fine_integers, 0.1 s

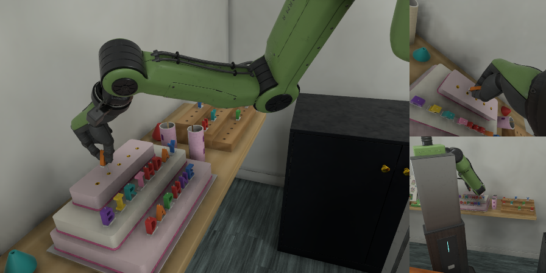R 438 -381 163, -11 -14 -98, 79 -61 0, 0, tips 16 37 124, 16 57 126, 7 44 65, -10 42 57. Base. Camera 343 166 478, -18 -86 -48, -97 23 -4
43760,-38132,16340,27392,13403,-2443,0,1600,3653,12447,1611,5726,12556,652,4420,6507,-1017,4216,5742,0,0,0

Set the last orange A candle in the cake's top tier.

43766,-38155,15325,27264,13636,-2430,0,1702,4368,12239,1714,5028,12340,644,4415,6488,-1012,4134,5791,4,0,-4
